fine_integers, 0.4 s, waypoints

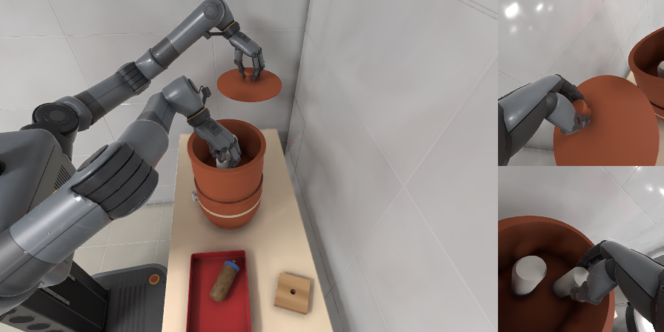R 521 132 331, 0 0 -100, 73 -68 0, 43, tips 16 17 124, 26 76 125, 6 77 125, -14 43 56. L 656 426 427, 8 -6 -100, -81 58 -9, 19, tips 17 -29 123, 25 -65 125, 6 -64 124, -14 -58 121. Camera 471 -431 908, 15 66 -74, 98 -20 2
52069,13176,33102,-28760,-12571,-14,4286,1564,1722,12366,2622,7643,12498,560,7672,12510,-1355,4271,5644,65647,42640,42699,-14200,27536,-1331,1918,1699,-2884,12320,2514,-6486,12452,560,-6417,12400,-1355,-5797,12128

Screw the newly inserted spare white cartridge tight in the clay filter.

51894,13231,34998,-26284,-17170,-151,5262,1670,1041,12353,2732,8344,12490,560,8377,12495,-1355,4171,6044,65436,42644,43045,-14249,27463,-1325,498,2249,-6485,10726,2321,-4009,11501,560,-4897,11676,-1372,-5789,12130
